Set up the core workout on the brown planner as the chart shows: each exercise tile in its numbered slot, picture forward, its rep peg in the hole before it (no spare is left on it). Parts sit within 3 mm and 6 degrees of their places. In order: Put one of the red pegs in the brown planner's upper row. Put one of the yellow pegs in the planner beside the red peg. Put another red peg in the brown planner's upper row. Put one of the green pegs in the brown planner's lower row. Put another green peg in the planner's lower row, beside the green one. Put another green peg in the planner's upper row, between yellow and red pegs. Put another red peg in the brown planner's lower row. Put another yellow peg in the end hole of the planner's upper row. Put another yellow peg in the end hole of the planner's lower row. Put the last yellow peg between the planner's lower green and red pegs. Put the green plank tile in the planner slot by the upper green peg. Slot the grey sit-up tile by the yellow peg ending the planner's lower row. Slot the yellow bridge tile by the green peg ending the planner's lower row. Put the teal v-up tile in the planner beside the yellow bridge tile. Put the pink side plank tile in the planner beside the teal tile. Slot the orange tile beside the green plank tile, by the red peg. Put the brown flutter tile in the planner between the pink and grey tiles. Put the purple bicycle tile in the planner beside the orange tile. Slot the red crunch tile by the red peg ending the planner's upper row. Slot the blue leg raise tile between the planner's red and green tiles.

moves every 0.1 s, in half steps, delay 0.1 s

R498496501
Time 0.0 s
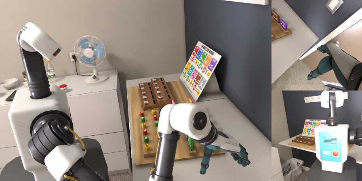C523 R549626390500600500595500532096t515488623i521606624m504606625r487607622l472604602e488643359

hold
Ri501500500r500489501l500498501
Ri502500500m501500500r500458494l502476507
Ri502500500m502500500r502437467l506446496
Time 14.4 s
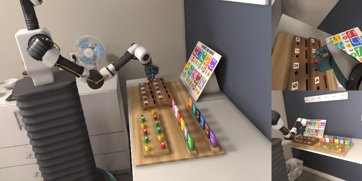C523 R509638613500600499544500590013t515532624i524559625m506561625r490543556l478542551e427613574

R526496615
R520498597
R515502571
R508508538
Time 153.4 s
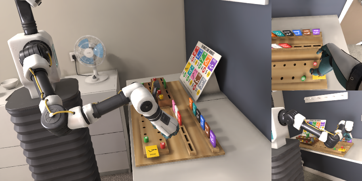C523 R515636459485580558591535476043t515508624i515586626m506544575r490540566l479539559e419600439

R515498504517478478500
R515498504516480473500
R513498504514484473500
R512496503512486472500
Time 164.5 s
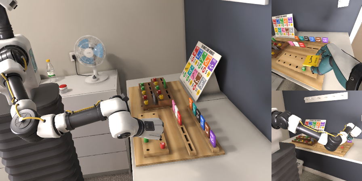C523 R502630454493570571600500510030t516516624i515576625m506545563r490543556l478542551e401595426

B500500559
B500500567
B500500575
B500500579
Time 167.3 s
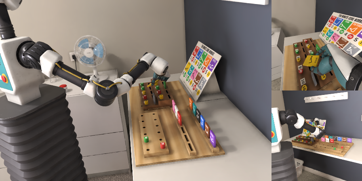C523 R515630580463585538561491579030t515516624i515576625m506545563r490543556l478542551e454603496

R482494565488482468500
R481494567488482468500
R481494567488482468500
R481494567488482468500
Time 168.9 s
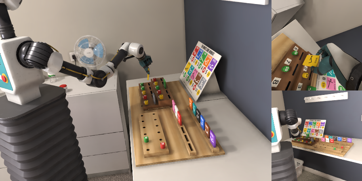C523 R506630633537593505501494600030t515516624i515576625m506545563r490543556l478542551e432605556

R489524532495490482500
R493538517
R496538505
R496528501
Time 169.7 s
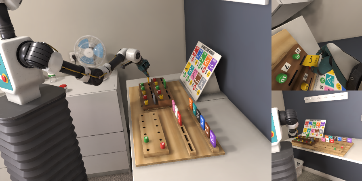C523 R504639641548587505493498600030t515516624i515576625m506545563r490543556l478542551e427604561

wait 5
R496504499500500494500
R494510498499498489500
R494514498
R496506499
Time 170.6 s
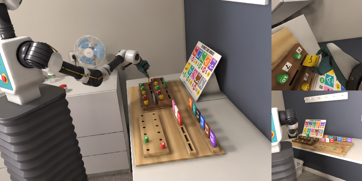C523 R504641640552585505492499600030t515516624i515576625m506545563r490543556l478542551e426606560

R496506499
R496508499
R496510499
R496512499
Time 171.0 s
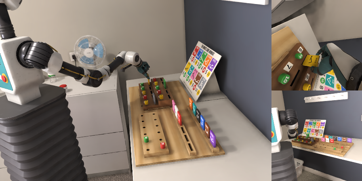C523 R504643640552585505492499600030t515516624i515576625m506545563r490543556l478542551e426606560

hold
R498500501
hold
R496496499
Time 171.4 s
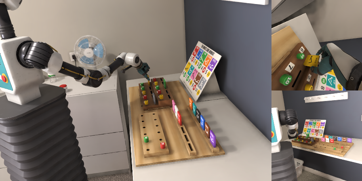C523 R504645640552585505492499600030t515516624i515576625m506545563r490543556l478542551e426606560

hold
hold
R498504499
R498512499
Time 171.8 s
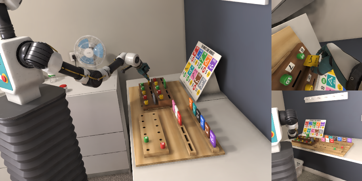C523 R504645640552585505492499600030t515516624i515576625m506545563r490543556l478542551e426606560

R498512499
R496506499t501509499i501491499
R496500499t500503500i500497500
R496498499t500499500i500501500
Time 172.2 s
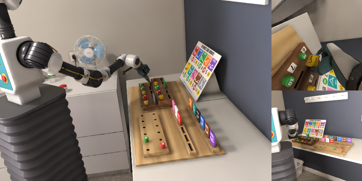C523 R504648640552585505492499600030t515516624i515576625m506545563r490543556l478542551e426606560

Rt500497500i500503500
Rt500495500i500505500
Rt500491500i500510500m500499505r500499502l500499504
Rt500494500i500507500m500500506r500498506l500499503
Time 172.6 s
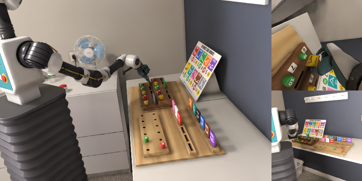C523 R504648640552585505492499600036t515512624i515580626m506545563r490543556l478542551e426607560

Rm500500506r500499504l501498506
Rm500500506l500500503
Rm500499505r500500502l500500503
Rl500500502
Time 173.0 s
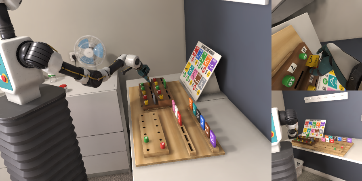C523 R504648640552585505492499600044t515507624i515586626m506544572r490541561l478540556e426607560

Rt500501500r500500502
R498494499m500500501r500500502
R496484499r500500502l501500501
R496472499r500500502
R496464499
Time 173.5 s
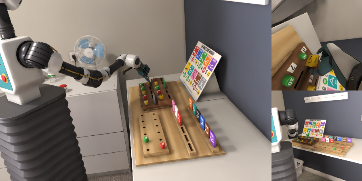C523 R504647640552585505492499600043t515507624i515586626m506543574r490541564l478540558e426606560

R498458499r500499501l500499501
R498454501r500499501
R498456499
R496466499
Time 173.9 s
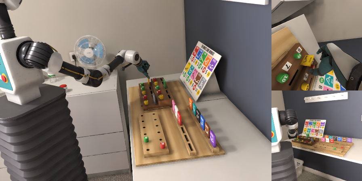C523 R504639640552585505492499600043t515507624i515586626m506543574r490540565l478539559e426606560

R496478499
R496488499
hold
hold
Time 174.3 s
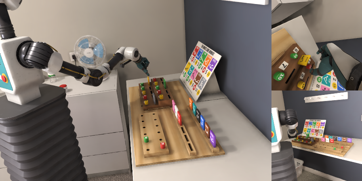C523 R504635640552585505492499600043t515507624i515586626m506543574r490540566l478539560e426605561

hold
Rt500499500i500501500m500500501
Rt500495501i502506501m499501512
Rt500488500i505513500m498515534
Rt500484499i506516499m499537546
Rt500486498i506511498m501557536
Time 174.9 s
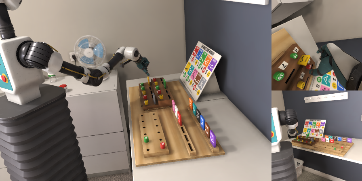C523 R504635640552585505492499600052t515502625i517593626m505545589r490540566l478539560e426605561

Ri504507499m502543518
Ri503503499m502527502
Rm500512499
Rm500507499
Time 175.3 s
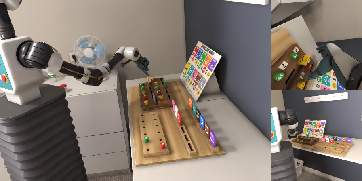C523 R504635640552585505492499600096t515488623i523605624m506600626r490540566l478539560e426605561

R499496498500502500500t500510501i500492501m500494500
R504496485502506501500t500517501i500484501m500488500
R513494468503512503500t500515501i500485501m500488500
R523492446505520505500t500512500i500488500m500488500
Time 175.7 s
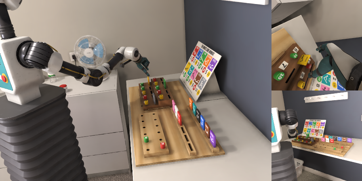C523 R505635639552585504494499600086t515497624i524597625m506599625r490540566l478539560e426606560

R532492430506528508500t500514500i500488500m500488500
R540492418507532510500t500514500i500488500m500488500
R540492416507532510500t500512500i500488500m500488500
R540492416507534510500t500510500i500488500m500488500
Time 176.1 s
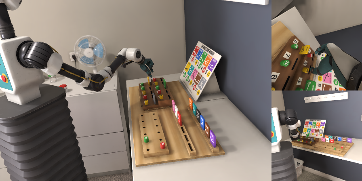C523 R511634626548588499512494599053t515514624i524580625m506584625r490540566l478539560e429611552

R540492416508534508500t500509500i500488500m500488500
R543490414508534508500t500509500i500495500m500488500
R541490414507532510500t500503500i500495500m500495500
R541492414509534511500t500503500m500496500
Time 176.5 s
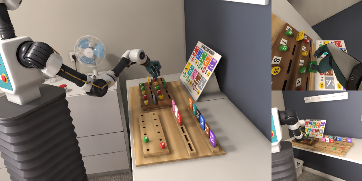C523 R520633609541591494535490593027t515526625i524567626m506569625r490540566l478539560e434614541

R540492416510534509500t500503499i500496499m500498499
R540492416508534508500t500502500i500499500m500498500
R540490416507532510500t500503499i500498499m500498499
R541490414507534510500t500499500i500501500m500501500
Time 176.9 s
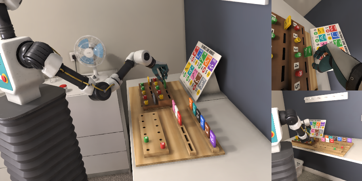C523 R528633591533594492556488582020t515530624i524564625m506565625r490540566l478539560e440615529

R541490414507534510500t500499500m500500501
R541492412507534510500m500500501
R541490412508534508500
R541490414508534508500
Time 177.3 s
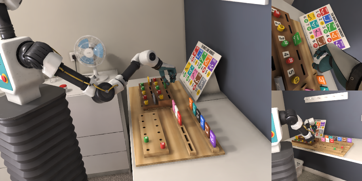C523 R537632574523597491575489565021t515529624i524564625m506565626r490540566l478539560e446612518

R541490412507534510500
R541492412509532511500
R541492414510532509500
R541492414508534508500
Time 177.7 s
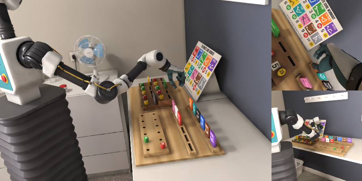C523 R545631556514599492589491545020t515529624i524564625m506564626r490540566l478539560e452607507

R541490414507534510500
R537490419507530510500
R533490426506528508500
R528492439505524505500
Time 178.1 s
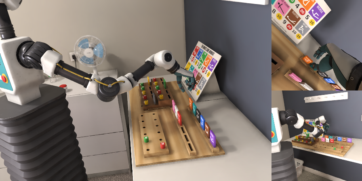C523 R554630539505600496597496523020t515529624i524564625m506564626r490540566l478539560e456601501

R520494450505520505500
R515492461503514503500
R510494472501510502500
R504494485502506501500
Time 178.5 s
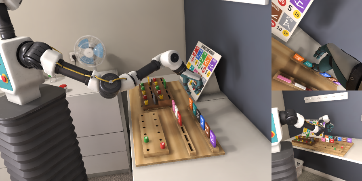C523 R559629528501600500600499509020t515529624i524564625m506564626r490540566l478539560e459596499

hold
hold
hold
R496514501498500499500
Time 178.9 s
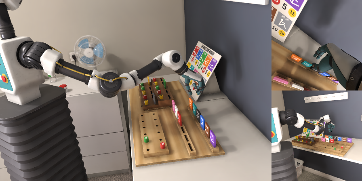C523 R560629526500600501600500506020t515529624i524564625m506564626r490540566l478539560e459595499

R496532501
R496544499
R496540499500500500500
R496532501
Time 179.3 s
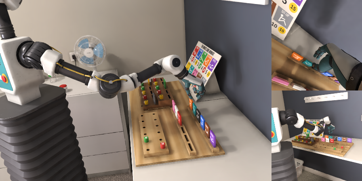C523 R560636526500600500600500506020t515529624i524564625m506564626r490540566l478539560e458597500

R496520501
R496508499
R494502498
hold
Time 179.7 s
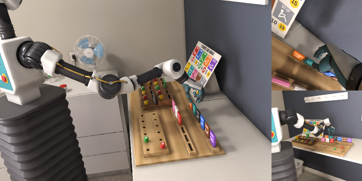C523 R560641526500600500600500506020t515529624i524564625m506564626r490540566l478539560e458599501

hold
hold
R496516499
R496534501t500504500i500496500m500494499
R496538501
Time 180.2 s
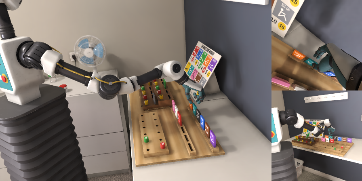C523 R560643526500600500600500506020t515529624i524564625m506564626r490540566l478539560e457599501

R498522499t500504500
R496510499t500504500i500496500m500496500
Ri500496500m500496500
Rt500503500i500496500m500496500
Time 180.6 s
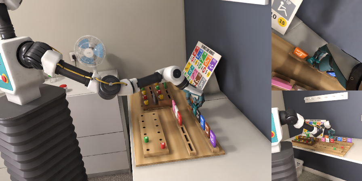C523 R560648526500600500600500506009t515534624i524559625m506557625r490540566l478539560e457600504

Rt500504500i500496500m500495500
Rt500499500i500496500m500501500
R496492501i500495500
R496474501t500505499i499499500m500498499
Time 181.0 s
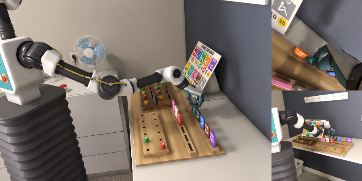C523 R560648526500600500600500506007t515534625i524555626m506556625r490540566l478539560e457600504

R496446501t501511497i499499499m500495498r500500499l501501498
R495412503t501515496i499497498m500493498r500500497
R488392511i499495498l501501497
R473396538t501511496m499493497r500500497
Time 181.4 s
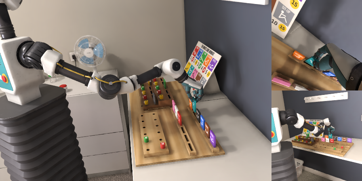C523 R560637527500600500600500506004t515537624i524556625m507555626r490540564l479540558e458599501

R458420567r500500497l500500498
R445454592l500500498
R440478603r500500497l500500498
R437494607500500500500
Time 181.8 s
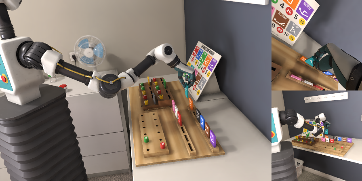C523 R551623541501600500600499506004t515536624i524556625m506554625r490540561l479540555e458599504

R439496605r500501497l500501498
R439496607
R437496605501498498500
R437496605r500501498l500501498
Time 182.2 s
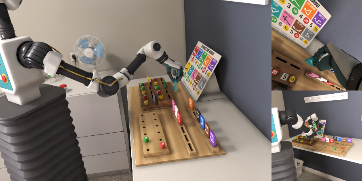C523 R540623563501600500600499506004t515536624i524556625m506554625r490541558l478541553e452605519

R437498605
R439496607
R437498605498500499500r499502499
R437500605
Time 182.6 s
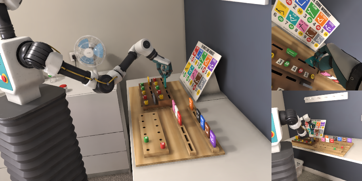C523 R528623584502600500600498507004t515536624i524556625m506554625r490542556l478542551e444608537

R438502603
R438508603
R438516601501498498500
R441530600
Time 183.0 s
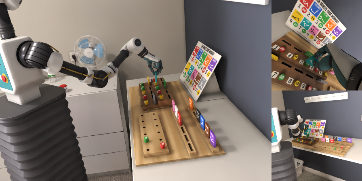C523 R516625606502600499600498507004t515536624i524556625m506554625r489543556l478542551e434606553

R445542591
R461552564
R478554535
R490542512
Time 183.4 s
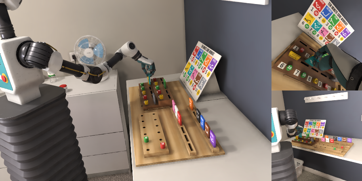C523 R507634622503600499600497508004t515536624i524556625m506554625r489543556l478542551e426602563

R496526501
R499510498t500510497i499494498
R496504499
hold
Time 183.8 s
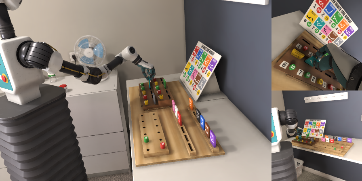C523 R506640623503600499600497507004t515536624i524555625m506554625r489543556l478542551e425603563

hold
hold
R498494499499496496500
R499494498498494493500
R496500499
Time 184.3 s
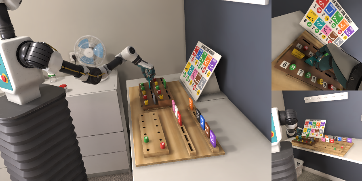C523 R506640623504600499600496508004t515536624i524555625m506554625r489543556l478542551e425604563

R496508499
R496512499
R496514499
R498508499
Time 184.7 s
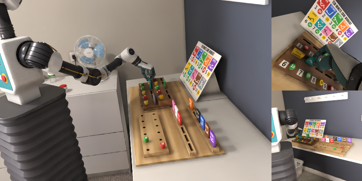C523 R506642623506600498599495510004t515536624i524555625m506554625r489543556l478542551e424605563

hold
hold
hold
R496506499
R496514499t500508498i499496499m500495498
